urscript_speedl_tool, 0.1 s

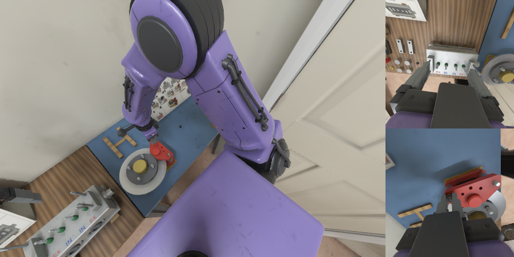R -191 542 297, 0 100 0, 64 0 -77, 14. L -485 415 1, 0 100 0, 70 0 72, 94. Base. Head -46 56. Camera 660, 0 83 56, 100 0 0

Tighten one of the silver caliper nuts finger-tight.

speedl(in_tool([0.000, 0.000, 0.000, 0.00, 0.00, 0.00]), a=5) # right
rq_move(233) # right
speedl(in_tool([0.000, 0.000, 0.000, 0.00, 0.00, 0.00]), a=5) # left
rq_move(0) # left
set_base([0.000, 0.000, 0.00])
set_head([0.00, 0.00])
